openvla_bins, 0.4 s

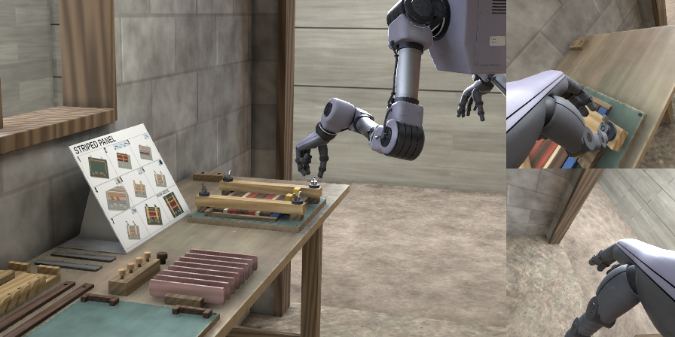R 772 -186 2725, -1 98 20, -38 -19 91, 96, tips 15 -12 123, 26 105 124, 5 106 125, -16 106 122, -40 102 103. L 183 12 2356, -1 98 20, 69 15 -71, 37, tips 19 -22 124, 23 -74 125, 5 -74 125, -11 -40 66, -27 -37 59. Base. Camera 597, 1 -98 -20

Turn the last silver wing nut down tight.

128 128 128 128 128 128 255 128 128 128 128 128 128 128 128 128 128 128 128 128 128 128 130 129 126 128 128 128 101 127 128 128 128 128 128 128 128 128 128 128 128 128 128 128 128 128 128
